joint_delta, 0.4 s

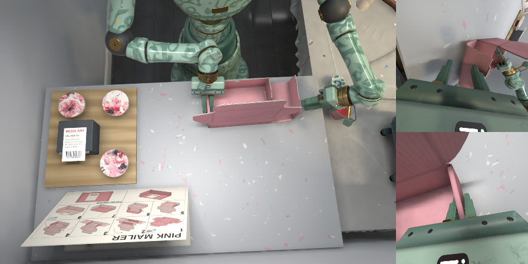R joints 46 26 -76 108 40 -108 119, 473 -103 35, 63 -11 -77, -18 -98 -1, 13. L joints 47 21 -11 48 116 -128 34, 524 237 51, -15 -74 -66, -12 -65 75, 45. Torso joints 379. Base. Camera 820 -188 1086, -25 3 -97, 18 98 -1

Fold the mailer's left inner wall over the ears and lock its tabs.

R497492496488491492508497 L465465502548569510545501 B500500500
